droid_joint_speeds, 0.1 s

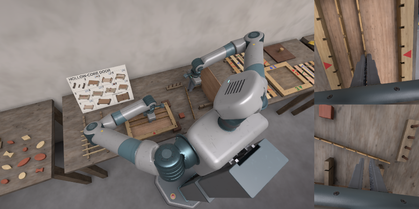R joints 101 56 -123 127 80 -67 -4, 463 -298 942, 0 0 -100, 97 -26 0, 14. L joints 66 32 -92 124 65 -90 -13, 436 102 874, 0 0 -100, -97 26 0, 3. Torso joints 792. Base. Camera 15 349 1904, 42 -31 -85, -57 -82 2

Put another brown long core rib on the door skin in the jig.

[0.00, 0.01, 0.00, 0.01, -0.01, 0.00, 0.00, 0.89, 0.00, 0.00, 0.00, 0.01, -0.01, -0.01, 0.01, 1.00, 0.001, 0.000, 0.000, 0.00]
